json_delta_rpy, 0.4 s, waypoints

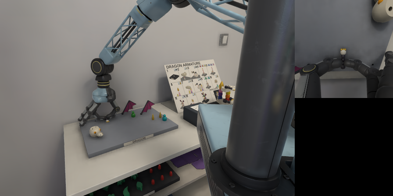R 486 659 26, -4 6 -100, -61 79 8, 3, tips 0 -16 158, 30 120 161, 0 10 160, -30 121 161. Camera -233 291 409, 93 17 -34, 17 -98 -4

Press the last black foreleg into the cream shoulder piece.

{"arm": {"position": {"x": 0.1, "y": 0.0, "z": 14.2}, "rotation": {"roll": -0.2, "pitch": 0.0, "yaw": 0.1}, "grip": 0.00, "thumb": {"thumb_x": 0.0, "thumb_y": 4.6, "thumb_z": -2.4}, "index": {"index_x": 0.0, "index_y": -7.5, "index_z": 6.2}, "middle": {"middle_x": 0.0, "middle_y": -8.5, "middle_z": -4.5}, "ring": {"ring_x": 0.0, "ring_y": -7.9, "ring_z": 6.0}}}
